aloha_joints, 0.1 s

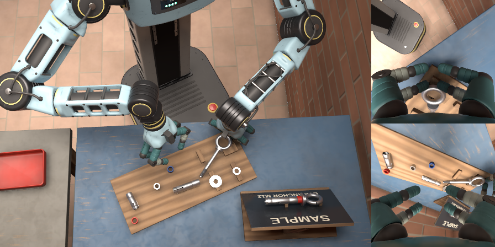R joints 33 63 -47 136 -133 84 132, 420 -202 135, 41 7 -91, -33 94 -8, 40, tips 19 -28 112, 19 28 113, -19 28 112, -19 -28 113. L joints 55 9 -79 83 58 -99 -79, 404 8 22, -10 15 -98, 85 52 -1, 13, tips 19 15 109, 19 -15 109, -19 -14 109, -19 15 109. Torso joints 700. Base. Camera 708 -297 1228, -30 15 -94, 44 90 0
[0.965, 0.164, -1.379, 1.441, 1.013, -1.737, -1.371, 0.12, 0.019, 0.015, 0.109, 0.019, -0.015, 0.109, -0.019, -0.014, 0.109, -0.019, 0.015, 0.109, 0.571, 1.104, -0.816, 2.381, -2.318, 1.458, 2.296, 0.36, 0.019, -0.028, 0.112, 0.019, 0.028, 0.113, -0.019, 0.028, 0.112, -0.019, -0.028, 0.113, 0.700, 0.000, 0.000, 0.000]

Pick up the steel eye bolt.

[0.966, 0.153, -1.381, 1.423, 1.010, -1.729, -1.377, 0.12, 0.019, 0.015, 0.109, 0.019, -0.014, 0.109, -0.019, -0.015, 0.109, -0.019, 0.015, 0.109, 0.570, 1.104, -0.816, 2.381, -2.318, 1.457, 2.295, 0.36, 0.019, -0.029, 0.112, 0.019, 0.028, 0.113, -0.019, 0.028, 0.113, -0.019, -0.028, 0.113, 0.700, 0.000, 0.000, 0.000]
